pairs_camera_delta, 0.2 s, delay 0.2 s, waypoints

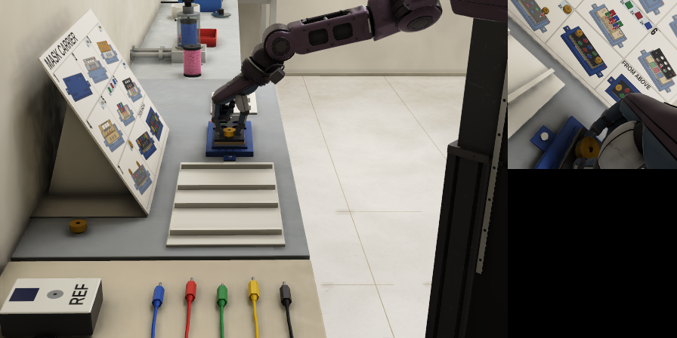R -49 -77 1423, -1 92 38, -100 0 -3, 11, tips 12 22 105, 14 55 106, 5 37 61, -8 35 55, -18 33 50. Base. Camera 522, 1 -92 -38

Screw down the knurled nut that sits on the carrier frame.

position x=+0 y=+0 z=+0 rotation rx=-0.6 ry=+0.2 rz=+0.5 grip=+7 thumb thumb_x=+3 thumb_y=-5 thumb_z=+0 index index_x=-2 index_y=+6 index_z=+0 middle middle_x=+0 middle_y=+0 middle_z=+0 ring ring_x=+0 ring_y=+0 ring_z=+0 little little_x=+0 little_y=+0 little_z=+0 | base forward=+1 left=+0 turn_left=+0.0
